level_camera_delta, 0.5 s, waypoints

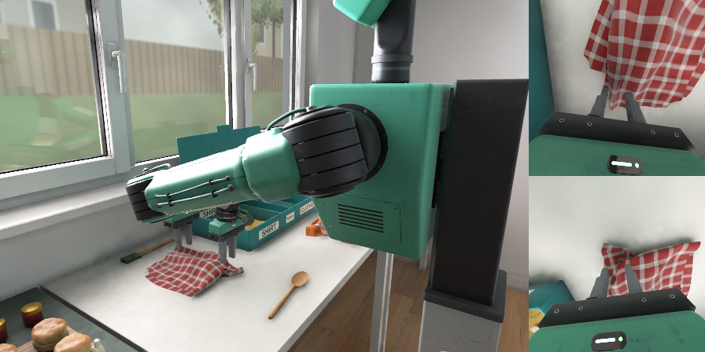R -111 492 984, -2 100 2, -57 0 -82, 30. L -265 496 1085, 4 100 -2, -57 1 -82, 33. Base. Camera 543, 0 24 97, 100 0 0

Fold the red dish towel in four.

R506464525499500498504 L470470471501500502500 B500500500
